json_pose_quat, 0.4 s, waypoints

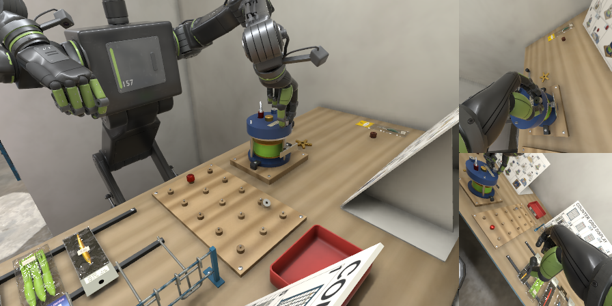R 385 -242 233, 0 0 -100, 91 42 0, 13, tips 18 27 106, 18 67 108, 6 43 74, -10 40 66, -22 39 60. L 539 156 146, 0 0 -100, 34 -94 0, 20, tips 15 -29 125, 24 -64 125, 6 -64 125, -10 -40 66, -21 -39 60. Base. Camera 920 -343 408, -67 55 -49, 66 75 -7
{"right": {"position": [0.385, -0.242, 0.233], "rotation": [0.000, 0.539, 0.842, 0.003], "gripper": 0.013, "thumb": [0.018, 0.027, 0.106], "index": [0.018, 0.067, 0.108], "middle": [0.006, 0.043, 0.074], "ring": [-0.010, 0.040, 0.066], "little": [-0.022, 0.039, 0.060]}, "left": {"position": [0.539, 0.156, 0.146], "rotation": [0.002, -0.985, -0.170, 0.000], "gripper": 0.020, "thumb": [0.015, -0.029, 0.125], "index": [0.024, -0.064, 0.125], "middle": [0.006, -0.064, 0.125], "ring": [-0.010, -0.040, 0.066], "little": [-0.021, -0.039, 0.060]}, "base": [0.000, 0.000, 0.000]}

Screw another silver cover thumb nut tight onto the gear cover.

{"right": {"position": [0.384, -0.242, 0.233], "rotation": [-0.004, 0.535, 0.845, 0.000], "gripper": 0.014, "thumb": [0.018, 0.026, 0.106], "index": [0.017, 0.068, 0.108], "middle": [0.006, 0.044, 0.074], "little": [-0.021, 0.039, 0.059]}, "left": {"position": [0.539, 0.157, 0.147], "rotation": [0.003, -0.988, -0.157, 0.000], "gripper": 0.017, "thumb": [0.015, -0.032, 0.125], "index": [0.024, -0.062, 0.125], "middle": [0.006, -0.062, 0.125]}}
